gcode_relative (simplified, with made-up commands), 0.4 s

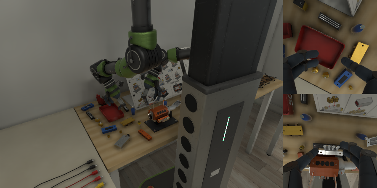R 243 75 887, 1 -1 -100, 28 -96 2, 54, tips 0 -36 145, 12 32 146, -12 38 147. L 330 259 851, 18 -8 -98, -89 -44 -13, 48, tips 0 33 130, 12 -32 131, -12 -32 131. Base. Camera -519 488 1421, 79 -36 -50, -43 -90 -3

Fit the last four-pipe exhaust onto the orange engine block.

T1 G91 G1 X-6.9 Y0.0 Z-14.9 A0.0 B0.0 C0.0 S36.7
T1 M100 (thumb) 0.0 3.8 -0.4
T1 M100 (index) 0.0 -3.0 0.1
T1 M100 (middle) 0.0 -4.0 -0.3
T2 G91 G1 X0.0 Y0.0 Z0.0 A0.0 B0.0 C0.0 S47.9
